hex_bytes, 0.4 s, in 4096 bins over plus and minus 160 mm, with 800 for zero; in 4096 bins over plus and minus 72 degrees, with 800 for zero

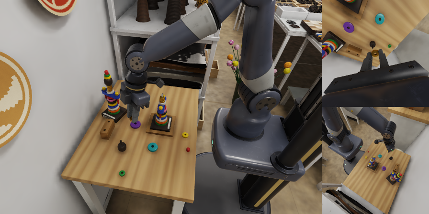R -91 490 470, -14 98 -11, 61 0 -79, 21. Base. Camera 677, 2 68 73, 100 -2 0

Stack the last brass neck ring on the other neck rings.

BAB8116047B8803646E31800800800
